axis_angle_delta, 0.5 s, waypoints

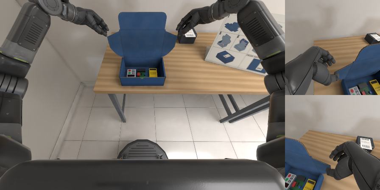R 631 -189 1093, 0 62 -79, 100 -1 -1, 29, tips 15 25 125, 21 69 125, 4 69 125, -12 69 121, -28 71 110. L 628 184 1092, 4 -61 -79, -100 -7 1, 29, tips 15 -25 124, 21 -69 125, 4 -69 125, -12 -69 122, -27 -71 109. Base. Head 0 55. Camera 90 0 1355, 53 0 -85, 0 -100 0

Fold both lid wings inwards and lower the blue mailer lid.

right position: -0.1 2.3 -2.9; rotation: 0.09 -0.36 -0.93 0.4; gripper: 1.4; thumb: 0.0 0.8 0.0; index: 0.0 -0.8 0.0; middle: 0.0 -0.8 0.0; ring: 0.0 -0.9 0.0; little: 0.0 -1.0 0.0
left position: -0.5 -2.4 -2.9; rotation: -0.01 0.00 1.00 4.6; gripper: 1.5; thumb: 0.0 -0.8 0.1; index: 0.0 0.7 0.0; middle: 0.0 0.8 0.0; ring: 0.0 0.9 0.0; little: 0.0 0.8 0.0
base: 0.0 0.0 0.0
